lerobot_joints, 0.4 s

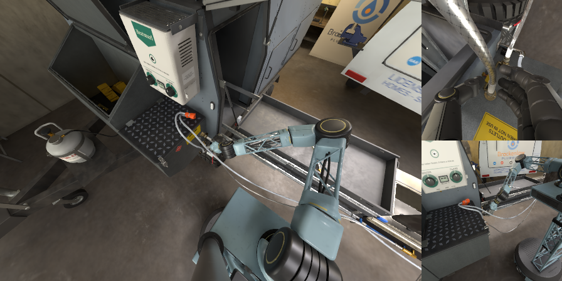R joints 0 88 59 124 -158 53 -34, 433 556 938, 31 62 -72, -91 -1 -40, 27, tips 0 -27 176, 30 24 178, 0 24 178, -30 25 178. Torso joints 718. Base. Camera -6 245 1853, 41 31 -86, 61 -79 0
{"j1.pos": 0.2, "j2.pos": 87.8, "j3.pos": 59.1, "j4.pos": 124.1, "j5.pos": -157.5, "j6.pos": 53.4, "j7.pos": -33.8, "grip.pos": 18, "thumb_x.pos": 0.0, "thumb_y.pos": -26.7, "thumb_z.pos": 175.5, "index_x.pos": 30.3, "index_y.pos": 24.2, "index_z.pos": 178.0, "middle_x.pos": 0.0, "middle_y.pos": 23.9, "middle_z.pos": 178.0, "ring_x.pos": -30.3, "ring_y.pos": 24.6, "ring_z.pos": 177.8, "t1.pos": 717.9, "forward.pos": 0.0, "left.pos": 0.0, "turn_left.pos": 0.0}

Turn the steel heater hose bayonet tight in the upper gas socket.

{"j1.pos": -1.1, "j2.pos": 88.5, "j3.pos": 58.2, "j4.pos": 124.8, "j5.pos": -161.0, "j6.pos": 58.0, "j7.pos": -33.2, "grip.pos": 18, "thumb_x.pos": 0.0, "thumb_y.pos": -26.8, "thumb_z.pos": 175.5, "index_x.pos": 30.3, "index_y.pos": 24.5, "index_z.pos": 178.2, "middle_x.pos": 0.0, "middle_y.pos": 24.4, "middle_z.pos": 177.9, "ring_x.pos": -30.3, "ring_y.pos": 24.7, "ring_z.pos": 177.7, "t1.pos": 717.9, "forward.pos": 0.0, "left.pos": 0.0, "turn_left.pos": 0.0}
